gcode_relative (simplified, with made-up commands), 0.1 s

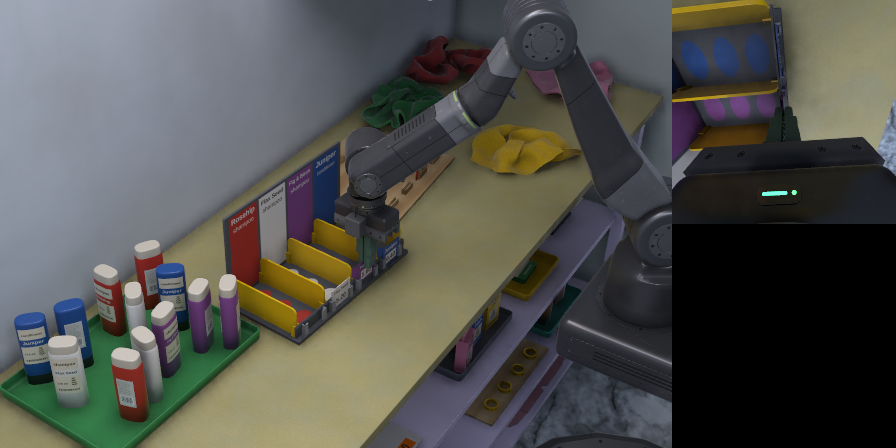R 509 228 61, -2 0 -100, -100 5 2, 2. Base. Camera -291 1509 1212, 46 -68 -58, -83 -56 0

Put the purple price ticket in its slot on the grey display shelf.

G91 G1 X-0.1 Y0.1 Z-3.1 A0.0 B0.0 C0.0 S0.0
